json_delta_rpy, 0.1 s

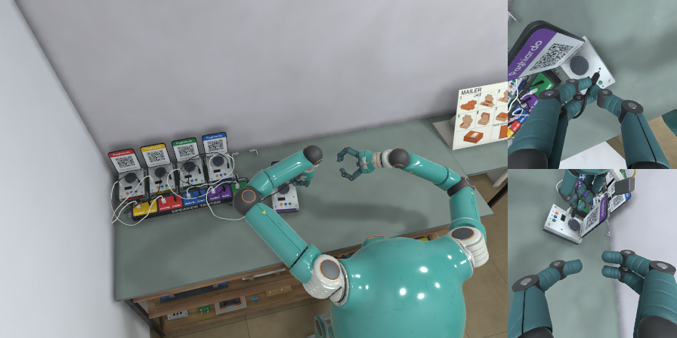R 522 -6 237, 45 70 -55, 76 1 65, 25, tips 0 -22 129, 12 20 131, -12 20 131. L 520 166 174, 20 10 -97, -72 -66 -22, 0, tips 0 4 144, 12 -9 147, -12 -1 145. Base. Camera -256 503 1388, 58 -12 -80, -21 -98 -1

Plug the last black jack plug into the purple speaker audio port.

{"right": {"position": {"x": -3.8, "y": -13.5, "z": 0.9}}, "left": {"position": {"x": 0.0, "y": -1.1, "z": -6.7}, "rotation": {"roll": 2.9, "pitch": 0.8, "yaw": -2.5}}}
